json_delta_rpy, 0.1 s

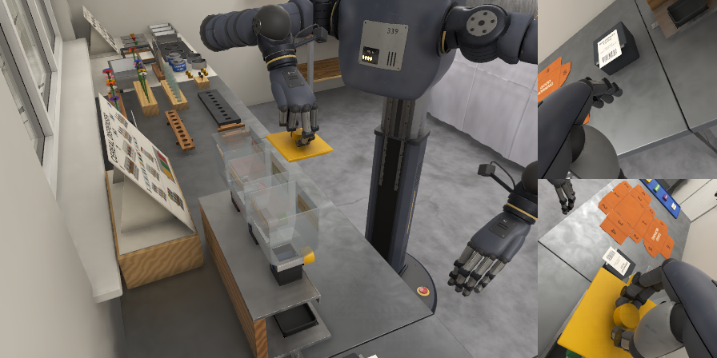R 537 29 417, 2 -7 -100, 44 90 -6, 20, tips 15 30 124, 24 64 125, 6 65 125, -10 42 57, -22 42 51. L 430 398 165, 0 0 -100, -94 34 0, 96, tips 15 23 117, 22 -117 118, 4 -118 118, -12 -118 115, -28 -115 95. Base. Camera 1150 464 819, -63 -54 -56, -62 78 -5

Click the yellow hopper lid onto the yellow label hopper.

{"right": {"position": {"x": 24.2, "y": 10.8, "z": 2.1}, "rotation": {"roll": -0.3, "pitch": 0.0, "yaw": -0.6}, "grip": 0.05}}
